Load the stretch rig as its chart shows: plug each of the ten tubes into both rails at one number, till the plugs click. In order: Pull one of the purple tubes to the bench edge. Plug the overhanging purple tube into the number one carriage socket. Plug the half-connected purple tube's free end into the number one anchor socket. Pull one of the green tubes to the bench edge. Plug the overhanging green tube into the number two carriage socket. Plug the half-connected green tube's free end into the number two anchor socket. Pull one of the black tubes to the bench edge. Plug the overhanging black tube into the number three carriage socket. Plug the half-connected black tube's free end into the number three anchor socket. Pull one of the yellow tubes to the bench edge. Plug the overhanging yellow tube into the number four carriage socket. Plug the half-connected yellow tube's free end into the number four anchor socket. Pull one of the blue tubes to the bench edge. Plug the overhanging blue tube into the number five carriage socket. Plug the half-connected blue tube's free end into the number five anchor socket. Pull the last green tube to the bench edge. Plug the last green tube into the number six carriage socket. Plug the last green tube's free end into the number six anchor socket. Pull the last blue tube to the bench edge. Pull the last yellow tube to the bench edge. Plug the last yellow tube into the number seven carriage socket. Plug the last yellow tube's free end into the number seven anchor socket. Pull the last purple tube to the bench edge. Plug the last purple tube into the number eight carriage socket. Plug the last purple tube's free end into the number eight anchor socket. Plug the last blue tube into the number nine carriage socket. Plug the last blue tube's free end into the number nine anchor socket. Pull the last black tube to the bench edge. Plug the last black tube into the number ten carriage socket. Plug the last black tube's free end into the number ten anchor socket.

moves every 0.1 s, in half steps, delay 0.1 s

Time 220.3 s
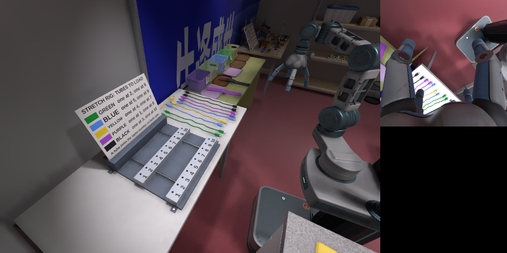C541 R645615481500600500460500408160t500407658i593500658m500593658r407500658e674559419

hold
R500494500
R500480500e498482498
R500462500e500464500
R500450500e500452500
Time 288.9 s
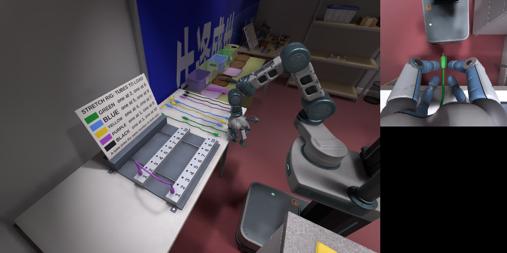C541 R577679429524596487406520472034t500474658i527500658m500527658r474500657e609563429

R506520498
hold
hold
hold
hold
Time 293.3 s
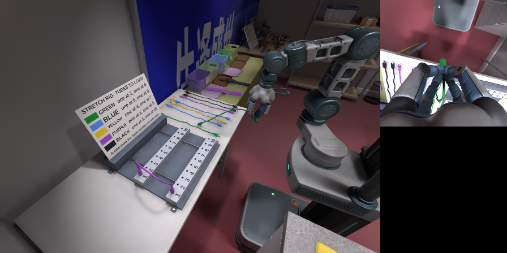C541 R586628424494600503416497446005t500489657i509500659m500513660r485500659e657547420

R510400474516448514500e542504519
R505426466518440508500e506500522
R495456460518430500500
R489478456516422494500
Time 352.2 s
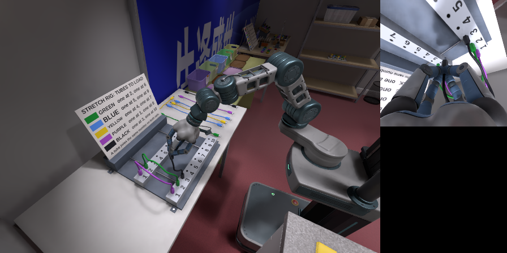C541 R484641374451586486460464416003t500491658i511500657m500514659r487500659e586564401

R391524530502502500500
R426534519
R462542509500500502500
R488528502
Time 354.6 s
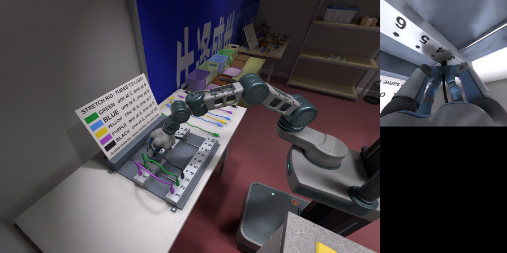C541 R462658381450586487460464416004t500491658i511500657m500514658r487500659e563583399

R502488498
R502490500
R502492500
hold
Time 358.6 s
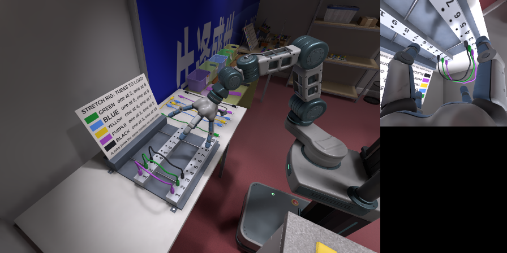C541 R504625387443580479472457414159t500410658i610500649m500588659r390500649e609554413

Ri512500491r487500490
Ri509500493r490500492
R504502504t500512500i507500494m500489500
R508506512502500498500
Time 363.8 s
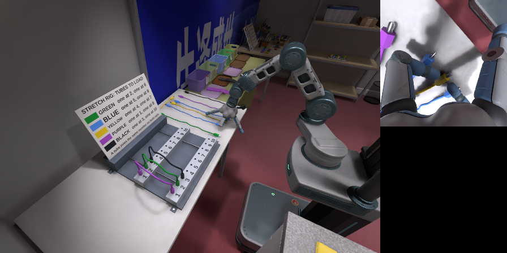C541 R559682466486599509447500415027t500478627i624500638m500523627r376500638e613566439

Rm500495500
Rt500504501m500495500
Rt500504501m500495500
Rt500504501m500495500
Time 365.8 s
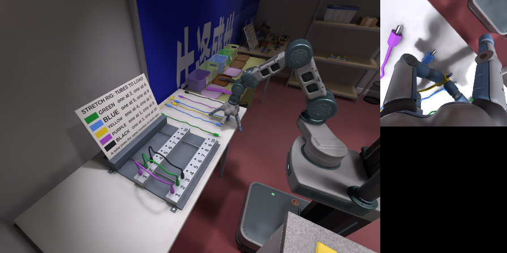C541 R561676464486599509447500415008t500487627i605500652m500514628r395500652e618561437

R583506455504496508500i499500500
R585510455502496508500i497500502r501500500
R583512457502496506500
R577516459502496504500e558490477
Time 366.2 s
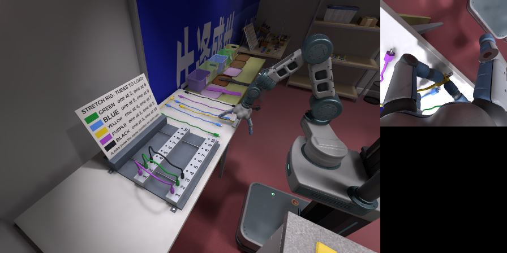C541 R579677454479597511450500414008t500487628i605500652m500514628r396500652e633554430

R565520463502498502500e542498479
R553522469e530504481
R534518479e516506490
R520514488e508508494
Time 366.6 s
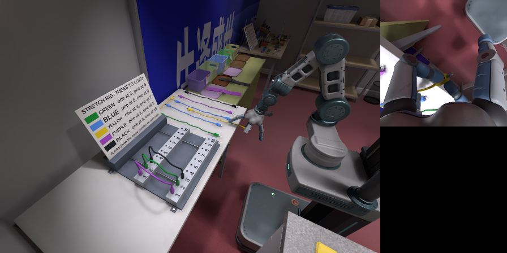C541 R592681447478597513451500413008t500487628i604500653m500514628r396500652e640555426

R510508496e506502498
Re502502500
hold
hold
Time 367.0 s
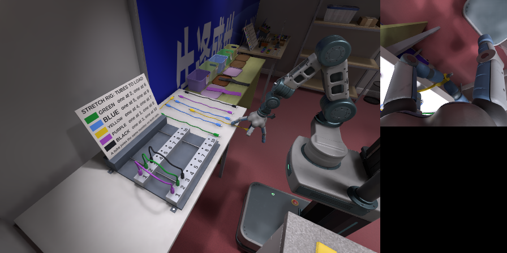C541 R594682446478597513451500413008t500487628i604500653m500514628r396500652e640556426

hold
Rt500501499i502500498m500498498r497500499
Rt500496499i510500494m500503499r491500495
Rt500490500i514500490m500509500r483500489
Rt500490500i515500489m500511500
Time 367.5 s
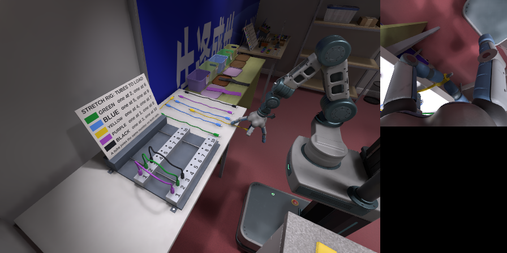C541 R594682446478597512451500413010t500486627i607500651m500514628r393500651e640556426

Rt500492500r489500491
Ri506500494r494500494
Ri504500496
hold
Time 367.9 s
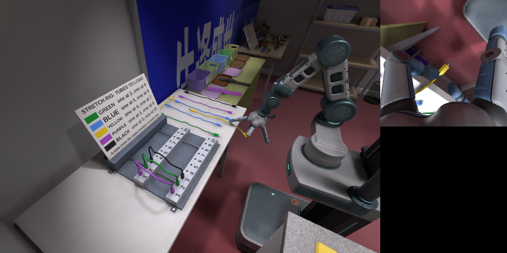C541 R594682446478597512451500413031t500475627i621500641m500525628r378500640e640556426

hold
hold
R500496500
R500488500
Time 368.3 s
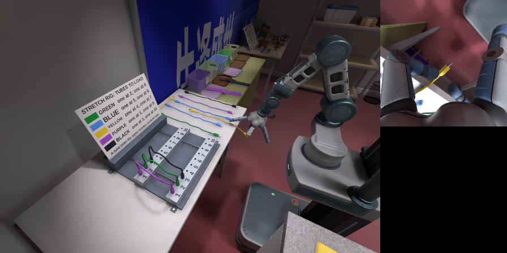C541 R594682446478597512451500413032t500474627i624500638m500525628r376500638e640556426

R496476502496500494500
R488462504492500486500
R484458506490500482500
R488464506492500482500
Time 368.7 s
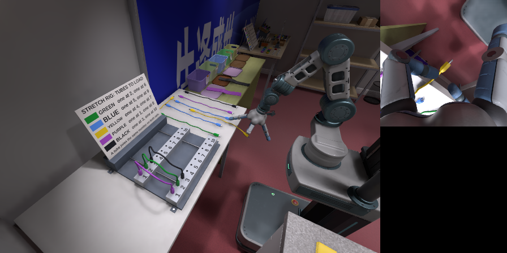C541 R592676447484598509451500413032t500474627i624500638m500525628r376500638e642553426

R494476506494500488500
R496490502496500494500
hold
hold
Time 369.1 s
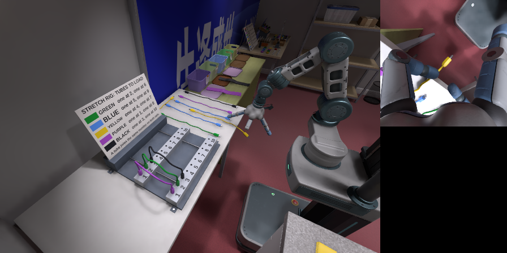C541 R591672447491599505451500413032t500474627i624500638m500525628r376500638e642553427

R500500500
Rt500500501
Rt500493511i496500504m500507511r504500504
Rt500475526i486500511m500527527r514500511
Rt500454529i476500516m500552530r524500516
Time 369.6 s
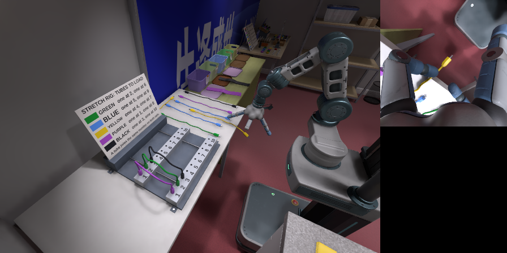C541 R591672447491599505451500413040t500470635i622500640m500529634r378500640e642553427

Rt500443517i474500515m500559518r526500515
hold
Rm500523498
Rt500493499i496500502r504500502
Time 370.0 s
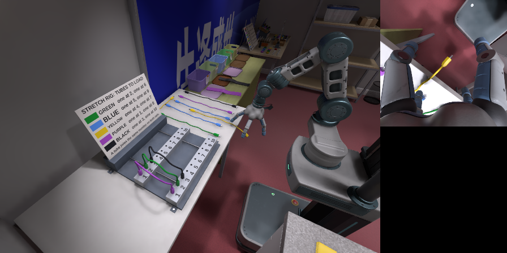C541 R591672447491599505451500413160t500409658i595500657m500591658r405500657e642553427

hold
Rt500505500i493500501m500494500r507500501
R498498502498506498500t500512500i488500500m500488500r512500500
R496498502496512496500i488500500m500488500r512500500
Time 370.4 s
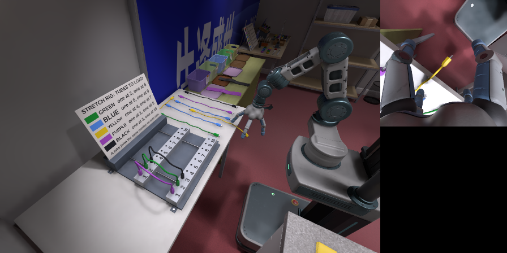C541 R591672447491600505450500413160t500410658i590500658m500590658r410500658e642553427

R494500502496514494500t500510499i490500499m500489499r510500499
R494500502496516494500t500511500i489500500m500489500r511500500
R496498502496516494500t500511500i489500500m500489500r511500500
R496500502496516494500t500512500i488500500m500488500r512500500
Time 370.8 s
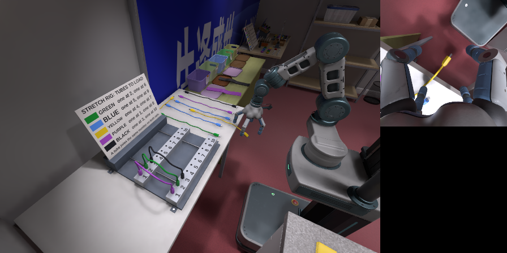C541 R591672448496600502440499420128t500427658i574500658m500574658r426500658e639554428

R494500502498514494500t500511500i489500500m500488500r511500500
R494500502498514494500t500511500i489500500m500488500r511500500
R496498502496516494500t500511500i489500500m500488500r511500500
R496498502496516494500t500512500i489500500m500488500r511500500
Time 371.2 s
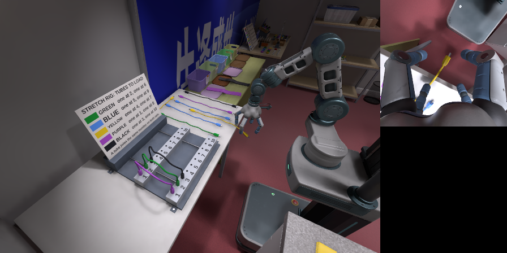C541 R590671448500600500431500427100t500441658i561500658m500560658r439500658e636555429

R496500502498514494500t500512500i488500500m500488500r512500500
R496500502498514494500t500512500i488500500m500488500r512500500
R496498502498516494500t500512500i488500500m500488500r512500500
R494498502498516494500t500513500i488500500m500488500r512500500
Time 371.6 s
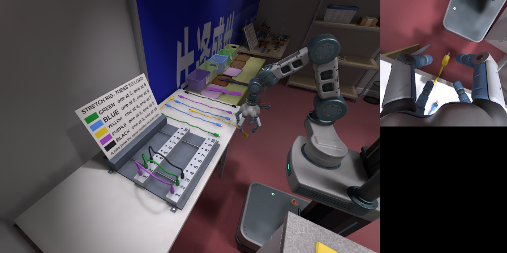C541 R589671448505600498424502435070t500457658i547500658m500546658r453500658e633555431

R494500502498516494500t500513500i487500500m500487500r513500500e494510504
R496500502496514494500t500513500i487500500m500487500r513500500
R498498502496514494500t500506500i487500500m500488500r513500500
R494498502498514494500t500505500i494500500m500494500r506500500
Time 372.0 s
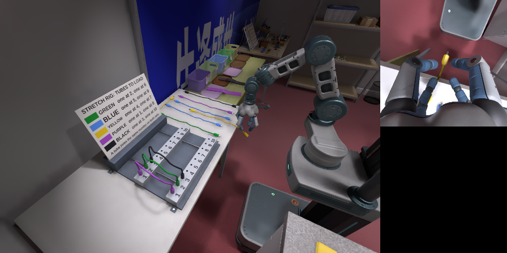C541 R588671449509599495417504444040t500472658i532500658m500531658r468500658e631557432

R494500502500516492500i494500500m500496500r506500500
R496500502500516492500t500505498i495500498m500495498r505500498
R496500502498516494500t500501500i497500500m500498500r503500500
R496500502498514494500i499500500r501500500
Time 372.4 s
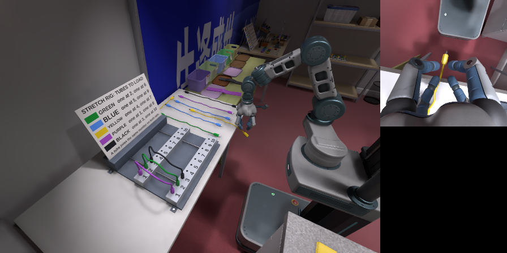C541 R587671449513599493412508453032t500475657i526500657m500526657r474500657e629558433

R494498502498514492500
R494498502500514492500t500499500
R496500502500516492500
R496500502500516494500
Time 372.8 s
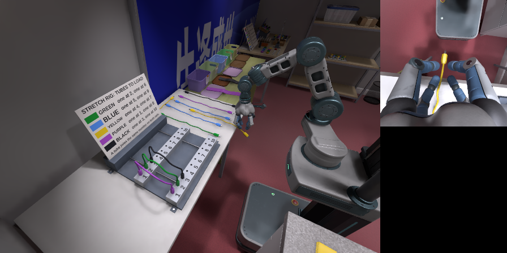C541 R586671449517598491408512462033t500474658i526500658m500526658r474500658e626559434

R496500502500514494500
R496498502500514492500
hold
hold
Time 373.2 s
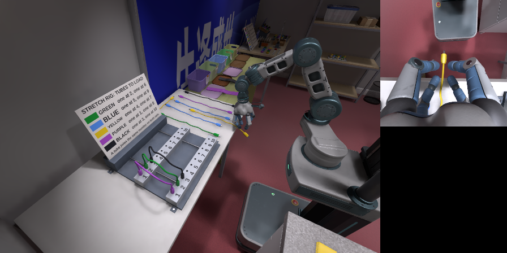C541 R586670450521597488406517472034t500474658i526500658m500526658r474500658e623560435

hold
R502520498498500498500
R506538496496500494500
R508542496
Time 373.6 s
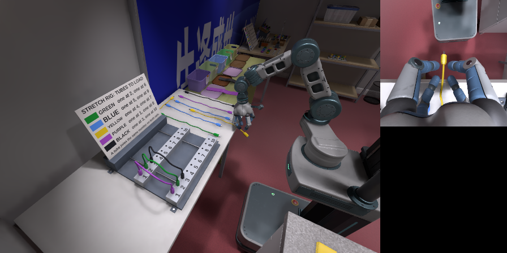C541 R586674449523596487406519472034t500474658i526500658m500526658r474500658e620562437

R508536496
R508532496500500500500
R508530496
R504520496
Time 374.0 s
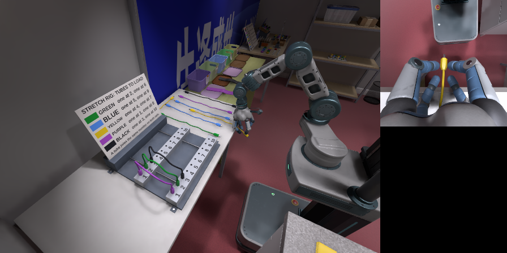C541 R588681449524596486406519472034t500474658i526500658m500526658r474500658e617565438

hold
R500500500
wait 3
Rt500505500i495500500m500494500r505500500
hold
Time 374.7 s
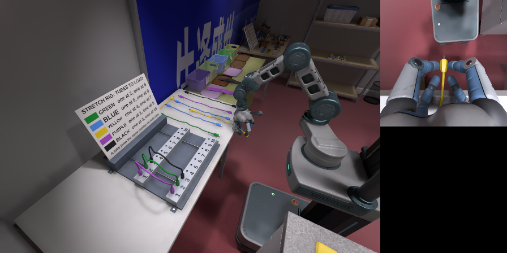C541 R588682448524596486406519472032t500475658i525500658m500525658r475500658e617566438

Rt500505500i495500500m500494500r505500500
Rt500506500i495500500m500494500r505500500
Rt500505500i495500500m500494500r505500500
Rt500506500i495500500m500494500r505500500
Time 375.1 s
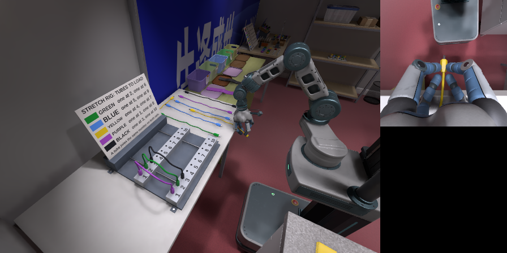C541 R588682448524596486406519472018t500481658i520500658m500518658r480500658e617566438

Rt500506500i495500500m500494500r505500500
Rt500506500i495500500m500494500r505500500
Rt500506500i494500500m500493499r506500500
Rt500501499i494500499m500492498r507500499
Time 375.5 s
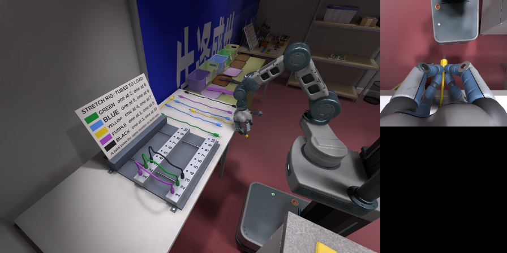C541 R588682448524596486406519472007t500488658i514500658m500514659r484500659e617566438

Ri494500499m500496498r508500498
Ri493500499r504500498
hold
Ri497500499m500494498r506500498
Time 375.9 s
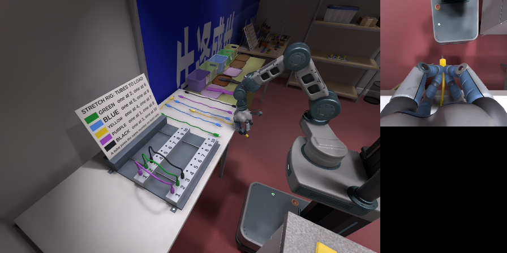C541 R588682448524596486406519472007t500488657i511500659m500514660r485500660e617566438

Rt500505497i491500494m500487493r513500493
Rt500505500i497500498m500491498r504500498
Rm500495498
Rt500500501i498500499r505500498
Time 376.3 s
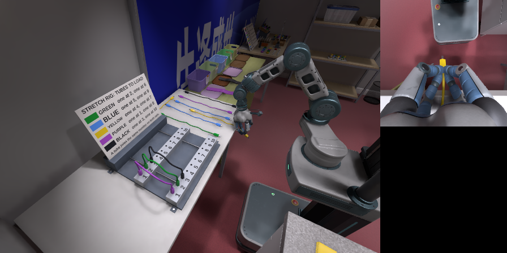C541 R588682448524596486406519472005t500489658i510500658m500513660r485500659e617566438

Rt500506497i488500495m500485493r515500494
Rt500506496
hold
Ri489500494
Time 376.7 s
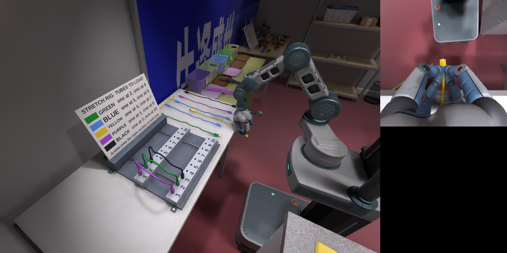C541 R588682448524596486406519472004t500490658i510500659m500513660r486500660e617566438

hold
hold
hold
hold
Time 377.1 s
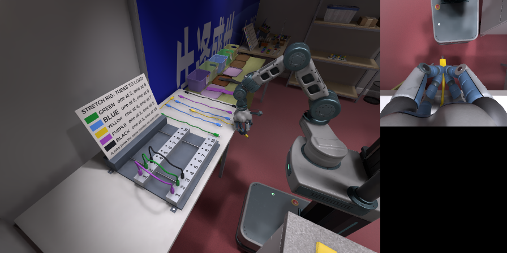C541 R588682448524596486406519472004t500490657i509500659m500513660r486500660e617566438

R502490498
R504478498
R508458496
R512438494500498502500
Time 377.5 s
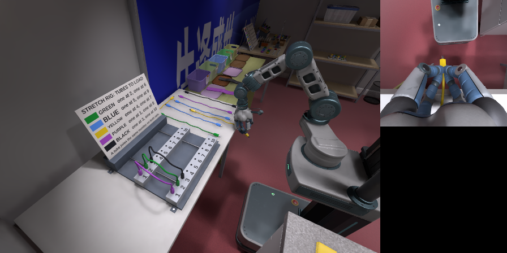C541 R589678448524596487406519472004t500490657i510500659m500513660r486500660e619563437

R516412492502492508500
R518390490504486516500
R522370488508478522500
R524358486510474528500
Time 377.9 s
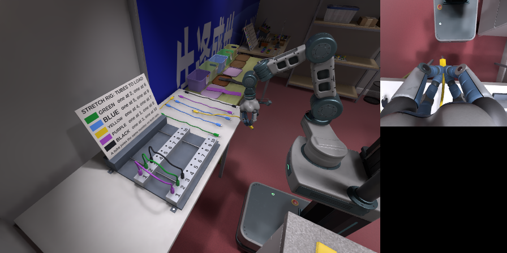C541 R592660446516598491407512466004t500490657i510500659m500513660r486500660e632555432

R526352486513470530500
R528352486514468528500
R524360484516466526500
R518372482516462522500
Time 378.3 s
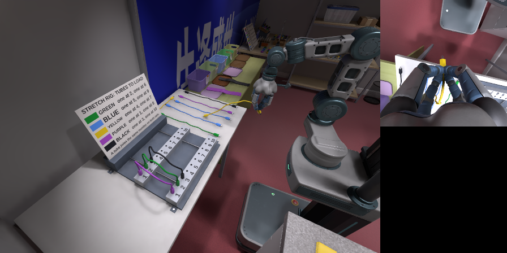C541 R597629444496600502416498447004t500490657i509500659m500513660r486500660e662547419

R512396476516454516500
R505422470514444510500e548504497
R497450466514434502500e524500506
R495472462516428496500e506498514
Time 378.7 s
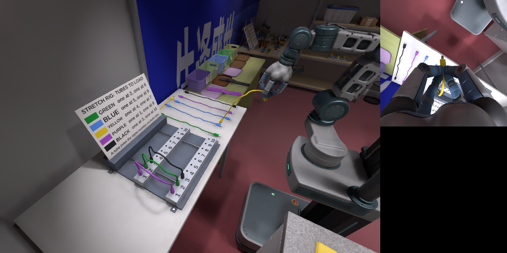C541 R599609439482598509440497420004t500490657i509500659m500513660r486500660e679549415

R489486458516424494500
R487492454514424492500
R485500450514426492500
R477508444512430492500
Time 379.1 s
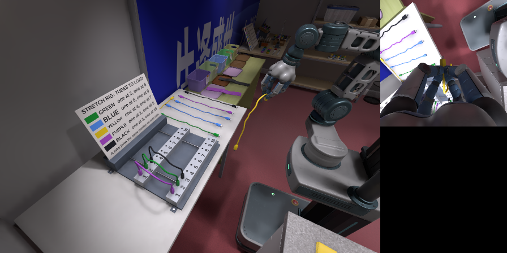C541 R597606430482598510490509401004t500490657i509500659m500513660r486500660e680548418

R467518435510438492500
R457528423506446494500
R446540411504454494500
R438550403502460496500
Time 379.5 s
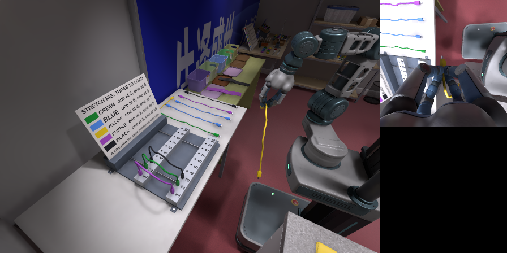C541 R589611415482598509533515407004t500490657i509500659m500513660r486500660e672548421

R432558397502464496500
R432558395500466496500
R430558393500468496500
R428558393498468498500
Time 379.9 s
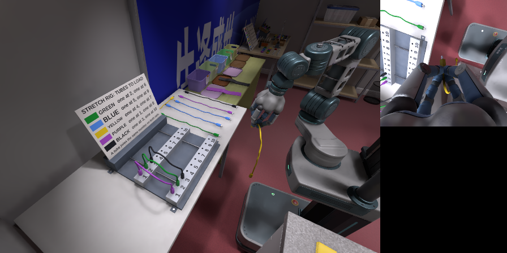C541 R576623394484599507557515419004t500490657i509500659m500513660r486500660e652547419

R428560395498466498500
R430558397498468498500
R424556405494472498500
R419552419488478496500
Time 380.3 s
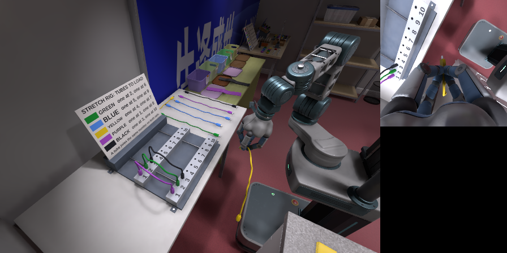C541 R559636370486599503576512437004t500490657i510500659m500513660r486500660e625550406

R407544442478488492500
R397536460470500491500
R388528482464510491500e398552506
R384520500460516491500
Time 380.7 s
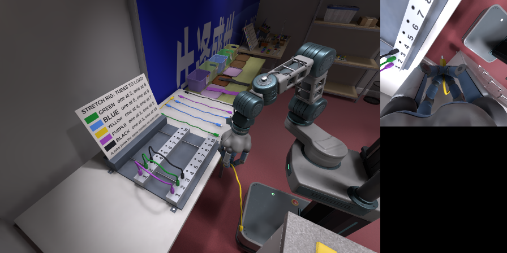C541 R542644359492599488579499439004t500490657i510500659m500513660r486500660e609556401

R380510520460522493500
R377504530460526493500
R379500536462528493500
R389502540464528495500
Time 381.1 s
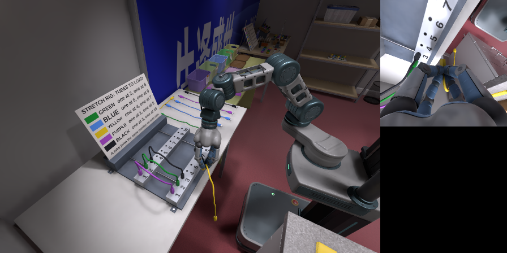C541 R517646362495593464569477431004t500490657i509500659m500513660r486500660e587567406

R422518529474520496500
R460532519486512498500
R486524508
hold
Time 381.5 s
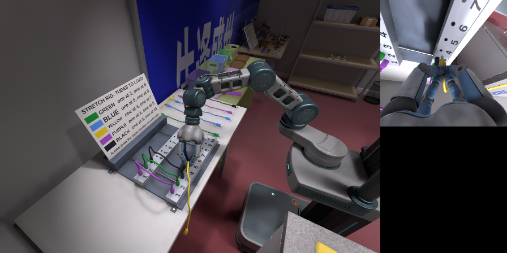C541 R503650366492587451560465428004t500490657i509500659m500513660r486500660e572576412

R500500502
hold
hold
R500508506
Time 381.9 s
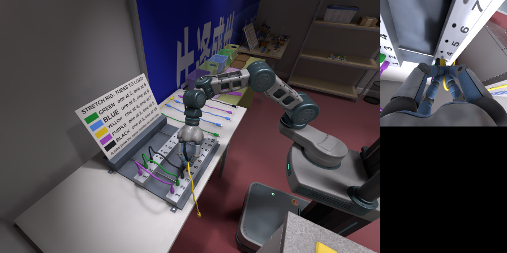C541 R503651367491587451560465428004t500490657i509500659m500513660r486500660e572576412

R500518510
R498520504
R498516496
R496512498
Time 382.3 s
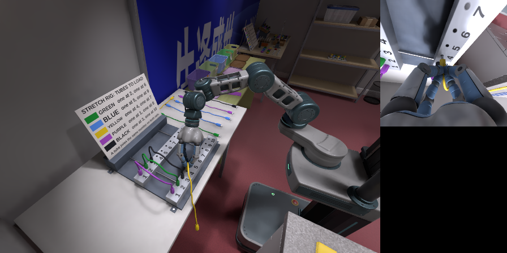C541 R503654368491587451560465428004t500490657i509500659m500513660r486500660e572577413

R496512510
R496516514
R498526510
R500534506
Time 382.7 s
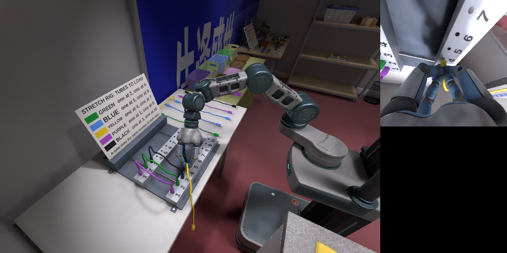C541 R502656369491587451560465428004t500490657i509500658m500513660r486500660e571579413

R502536504
R502532502
R500524500
hold
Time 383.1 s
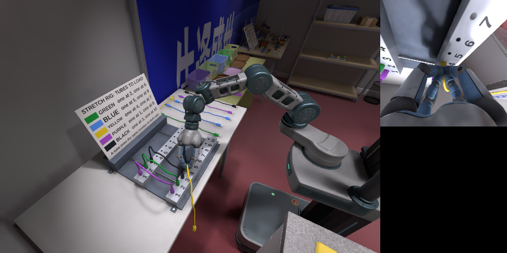C541 R502659369490586450560465428004t500490657i509500658m500513660r486500660e571580414

hold
R500504500
R500488500
R500486500
